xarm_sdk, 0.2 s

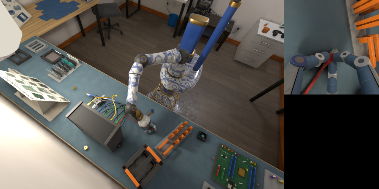R 596 27 17, 0 72 -69, 86 35 37, 7, tips 0 -13 145, 9 6 144, -8 6 144. Base. Camera 910 26 953, -49 -18 -85, -44 89 7
arm.set_servo_cartesian([595.9, 27.4, 17.1, 152.2, -38.4, 130.1])
arm.set_gripper_position(43)
arm.move_thumb(0.0, -13.3, 144.8)
arm.move_index(9.4, 6.1, 144.4)
arm.move_middle(-8.2, 6.4, 143.7)
base.move(0.0, 0.0, 0.0)

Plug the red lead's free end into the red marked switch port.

arm.set_servo_cartesian([593.1, 26.7, 22.9, 152.2, -38.4, 131.6])
arm.set_gripper_position(0)
arm.move_thumb(0.0, -5.0, 141.2)
arm.move_index(-1.5, -2.5, 136.4)
arm.move_middle(-0.5, -2.4, 138.8)
base.move(-0.1, 0.0, 0.0)
